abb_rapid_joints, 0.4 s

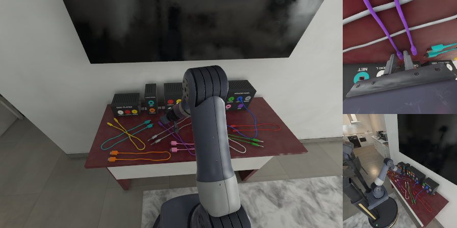R joints -8 47 92 63 14 -81, 611 127 16, 51 29 -81, -51 86 -1, 23. Torso joints 403. Base. Head -6 46. Camera 21 146 676, 69 -7 -72, -10 -100 0
MoveAbsJ [-8.0,47.3,92.4,63.0,14.3,-81.0], vmax, fine, tool0;
g_MoveTo 22.6;
Set_torso [402.8];
Set_base [0.0,0.0,0.0];
Set_head [-5.7,45.7];

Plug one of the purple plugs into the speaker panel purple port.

MoveAbsJ [-8.0,47.4,92.3,62.8,14.2,-80.7], vmax, fine, tool0;
g_MoveTo 0.0;
Set_base [-0.1,0.0,0.0];
